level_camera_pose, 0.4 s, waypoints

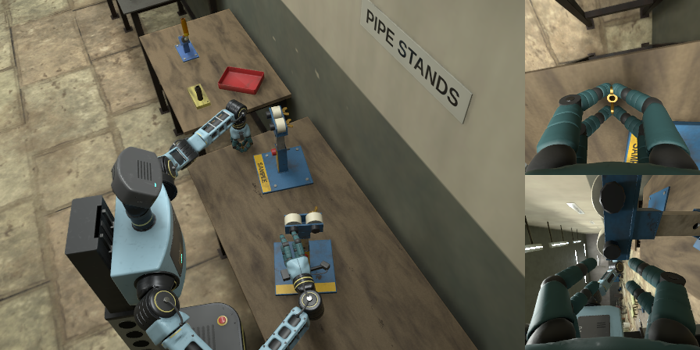R -29 1314 808, -25 5 97, 0 100 -5, 41, tips 19 -28 131, 19 29 131, -19 28 131, -19 -28 131. L -221 1592 1476, 0 100 0, 97 0 22, 0, tips 19 6 130, 19 -8 131, -19 -7 130, -19 7 130. Base. Camera 2375, -6 77 63, 100 8 0
R493828452475505597500600495041t500500500i500500500m500500500r500500500 L445898619500600500597500522000t500500500i500500500m500500500r500500500 B500500500

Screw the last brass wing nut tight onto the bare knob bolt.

R493828452475507597510599496041t500499500 L445893619500600499597500524000t500472481i500541466m500537469r500462469
